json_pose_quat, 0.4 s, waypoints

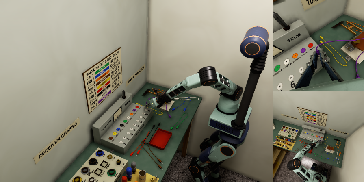R 569 191 123, 66 -24 -71, -32 -95 3, 11. Base. Camera -159 1411 1226, 47 -68 -56, -83 -56 0
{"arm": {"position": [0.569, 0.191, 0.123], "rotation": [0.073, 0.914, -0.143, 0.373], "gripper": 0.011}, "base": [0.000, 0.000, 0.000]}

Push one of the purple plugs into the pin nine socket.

{"arm": {"position": [0.569, 0.192, 0.120], "rotation": [0.072, 0.915, -0.141, 0.372], "gripper": 0.000}}
